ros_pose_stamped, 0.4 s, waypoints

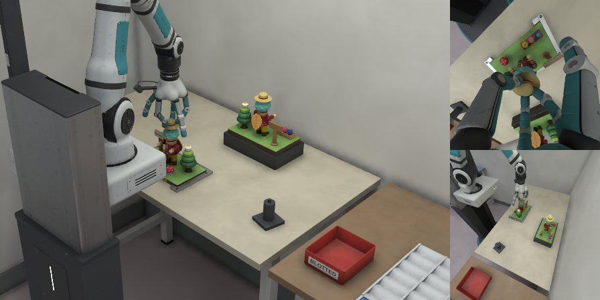R 417 147 176, 0 0 -100, 100 -3 0, 25, tips 0 -20 147, 90 -29 145, 12 17 146, -12 17 146, -94 -31 144. Base. Camera -848 -1222 1176, 64 57 -51, 67 -74 2
pose: {position: {x: 0.4171, y: 0.1465, z: 0.1755}, orientation: {x: -0.717, y: -0.697, z: 0.001, w: 0.001}}
gripper: {position: 0.0249}
thumb: {thumb_x: 0.0000, thumb_y: -0.0200, thumb_z: 0.1466}
index: {index_x: 0.0898, index_y: -0.0291, index_z: 0.1446}
middle: {middle_x: 0.0124, middle_y: 0.0172, middle_z: 0.1461}
ring: {ring_x: -0.0115, ring_y: 0.0165, ring_z: 0.1462}
little: {little_x: -0.0935, little_y: -0.0306, little_z: 0.1436}
base: {forward: 0.0000, left: 0.0000, turn_left: 0.000}

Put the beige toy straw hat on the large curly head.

pose: {position: {x: 0.4173, y: 0.1464, z: 0.1699}, orientation: {x: -0.717, y: -0.697, z: 0.000, w: 0.001}}
gripper: {position: 0.0104}
thumb: {thumb_x: 0.0000, thumb_y: -0.0109, thumb_z: 0.1424}
index: {index_x: 0.0894, index_y: -0.0290, index_z: 0.1447}
middle: {middle_x: 0.0066, middle_y: 0.0101, middle_z: 0.1421}
ring: {ring_x: -0.0059, ring_y: 0.0103, ring_z: 0.1422}
little: {little_x: -0.0932, little_y: -0.0306, little_z: 0.1437}
base: {forward: -0.0004, left: 0.0002, turn_left: 0.000}
